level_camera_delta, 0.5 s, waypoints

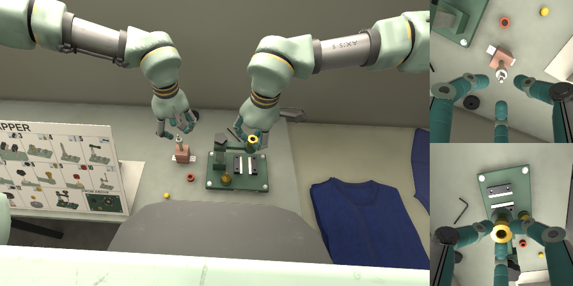R 105 459 322, 0 100 1, -69 1 -73, 24, tips 0 -20 146, 18 10 146, -17 9 146. L -115 477 367, 0 100 0, -56 0 -83, 38, tips 0 27 146, 23 -13 146, -23 -14 147. Base. Head 3 56. Camera 654, 0 83 55, 100 0 0

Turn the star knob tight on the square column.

R500520500500500500485t500510496i490493496m511493495 L500500500500500500501t500500501i500500501m500500500
